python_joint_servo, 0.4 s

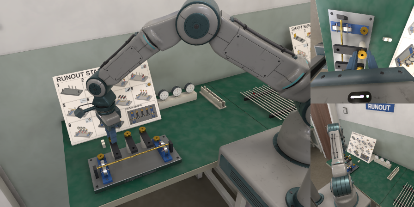R joints -56 52 -2 77 2 51 131, 412 508 116, 0 0 -100, 98 22 0, 25. Torso joints 557. Base. Camera -246 560 668, 79 -28 -55, -37 -93 -6
arm.servo_j([-0.984, 0.905, -0.033, 1.350, 0.036, 0.884, 2.288])
arm.gripper.move(0.025)
torso.move(0.557)
base.move(0.000, 0.000, 0.000)

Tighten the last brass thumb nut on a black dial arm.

arm.servo_j([-1.067, 0.909, -0.168, 1.351, 0.180, 0.891, 2.846])
arm.gripper.move(0.040)
base.move(0.000, 0.000, 0.001)
